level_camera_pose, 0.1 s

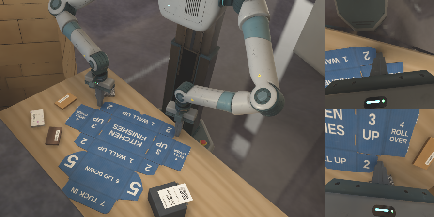R -172 1250 1189, -1 100 0, -92 -1 38, 0. L 197 1250 1035, 1 100 -1, 92 -1 -38, 0. Base. Camera 1262, 7 72 69, 99 -10 0
R457813547499600500408499538000 L549813509501600499592499462000 B500500500

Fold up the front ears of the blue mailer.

R458812547500600499408500538000 L548812509500600500592500462000
